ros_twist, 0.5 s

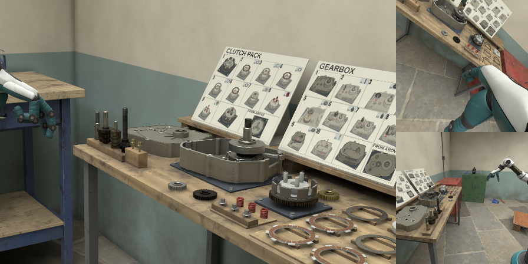R 592 -312 235, 0 -1 -100, 100 5 0, 96, tips 15 -13 123, 24 106 124, 6 106 125, -10 40 68, -21 39 61. Base. Camera 351 -1531 534, 46 86 -23, 89 -46 3

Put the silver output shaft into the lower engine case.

twist: {linear: {x: -0.003, y: 0.000, z: 0.002}, angular: {x: 0.00, y: 0.00, z: 0.00}}
gripper: {position: 0.096}
thumb: {thumb_x: 0.000, thumb_y: 0.000, thumb_z: 0.000}
index: {index_x: 0.000, index_y: 0.000, index_z: 0.000}
middle: {middle_x: 0.000, middle_y: 0.000, middle_z: 0.000}
ring: {ring_x: 0.000, ring_y: 0.000, ring_z: 0.000}
little: {little_x: 0.000, little_y: 0.000, little_z: 0.000}
cmd_vel: {linear: {x: 0.058, y: -0.009}, angular: {z: 0.094}}
